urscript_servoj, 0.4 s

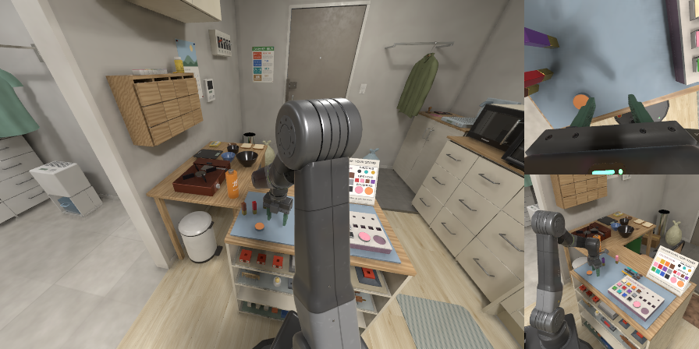R joints -53 31 94 -1 55 44, 378 316 79, 1 -1 -100, 17 -99 1, 60. Torso joints 335. Base. Camera -96 54 639, 69 50 -52, 58 -81 0
servoj([-0.9327, 0.5348, 1.6489, -0.0106, 0.9589, 0.7717])
rq_move(116)
set_torso([0.335])
set_base([0.000, 0.000, 0.0000])

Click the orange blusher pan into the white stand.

servoj([-1.0635, 0.6145, 1.5740, -0.0033, 0.9506, 0.8978])
set_base([0.000, 0.000, 0.0002])
